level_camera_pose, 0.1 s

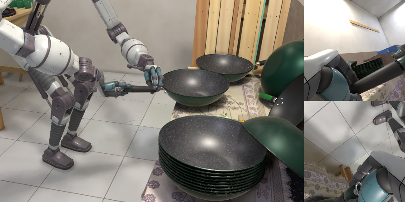R -118 677 1426, 92 19 33, -35 79 50, 26, tips 20 25 154, 29 74 155, 6 69 154. L 22 696 1481, 10 61 -78, -39 75 53, 23, tips 22 -37 153, 29 -80 154, 6 -80 154. Base. Camera 1347, 1 46 89, 100 -2 0
R470669607592519533465579550026t500500500i500500500m500500500 L506674620510561422461575553023t500500500i500500500m500500500 B500500500

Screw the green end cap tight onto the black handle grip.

R470669607592519534464574556011t502513498i500492498m500496498 L505674620510561421461575553008t501480494i501514496m500504498
